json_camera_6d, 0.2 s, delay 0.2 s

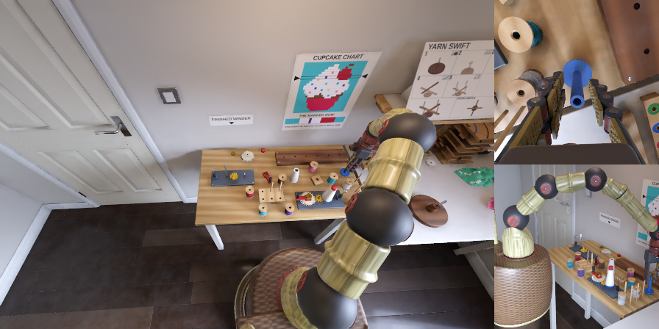R 561 5 1078, 0 57 82, 30 -79 54, 34. Base. Camera 978, 0 -57 -82
{"arm": {"position": [0.561, 0.005, 1.078], "rotation": [-0.955, -0.243, 0.169, 0.296, -0.787, 0.542], "gripper": 0.034}, "base": [0.000, 0.000, 0.000]}

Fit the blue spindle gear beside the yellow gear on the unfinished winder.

{"arm": {"position": [0.561, 0.012, 1.087], "rotation": [-0.955, -0.242, 0.170, 0.296, -0.790, 0.537], "gripper": 0.007}, "base": [0.000, 0.000, 0.000]}
